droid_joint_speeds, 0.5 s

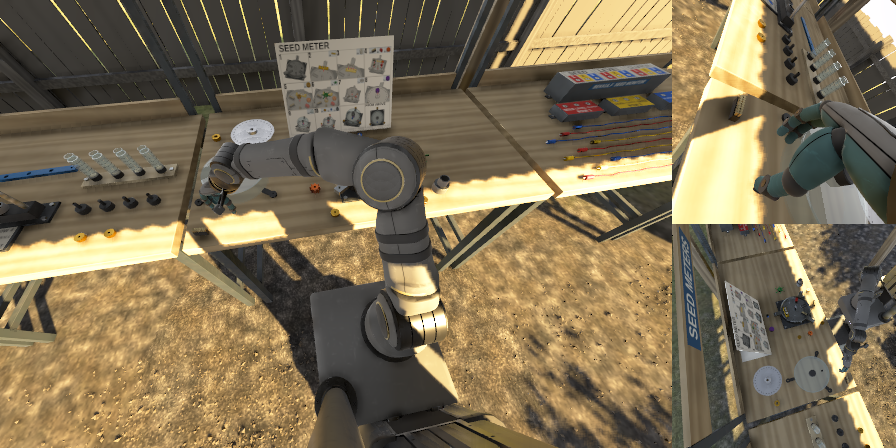R joints -2 33 54 93 -33 31 7, 422 390 86, 2 1 -100, 53 85 2, 52, tips 13 7 104, 20 71 105, 5 71 105. Torso joints 477. Base. Head -10 58. Camera 7 147 585, 52 -9 -85, -17 -98 0

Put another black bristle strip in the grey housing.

[-0.41, 0.60, 0.11, -0.67, -0.06, 0.30, -0.66, 0.36, 0.000, 0.000, 0.000, 0.000, 0.000, 0.000, 0.000, 0.000, 0.000, 0.000, 0.000, 0.000, 0.000, 0.00, 0.00]
